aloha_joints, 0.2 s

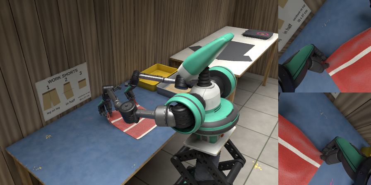R joints 73 12 -53 52 44 -82 25, 648 -104 52, -34 -2 -94, 94 6 -34, 2, tips 17 35 125, 22 51 126, 3 52 125, -12 47 121, -28 49 109. L joints 83 17 -74 47 65 -73 22, 661 125 56, -33 5 -94, -93 13 34, 1, tips 16 -32 125, 21 -49 125, 2 -49 126, -12 -47 121, -27 -84 110. Torso joints 236. Base. Camera -410 1087 1035, 55 -67 -50, -78 -63 -3
[1.452, 0.289, -1.292, 0.824, 1.140, -1.274, 0.385, 0.01, 0.016, -0.032, 0.125, 0.021, -0.049, 0.125, 0.002, -0.049, 0.126, -0.012, -0.047, 0.121, -0.027, -0.084, 0.110, 1.271, 0.217, -0.919, 0.910, 0.776, -1.426, 0.442, 0.02, 0.017, 0.035, 0.125, 0.022, 0.051, 0.126, 0.003, 0.052, 0.125, -0.012, 0.047, 0.121, -0.028, 0.049, 0.109, 0.236, 0.000, 0.000, 0.000]

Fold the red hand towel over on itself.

[1.453, 0.288, -1.291, 0.822, 1.141, -1.275, 0.384, 0.00, 0.016, -0.034, 0.123, 0.021, -0.060, 0.125, 0.004, -0.065, 0.127, -0.014, -0.063, 0.122, -0.027, -0.072, 0.110, 1.272, 0.216, -0.919, 0.909, 0.776, -1.426, 0.442, 0.00, 0.016, 0.035, 0.123, 0.021, 0.061, 0.125, 0.004, 0.063, 0.125, -0.013, 0.063, 0.122, -0.029, 0.064, 0.110, 0.236, 0.000, 0.000, 0.000]
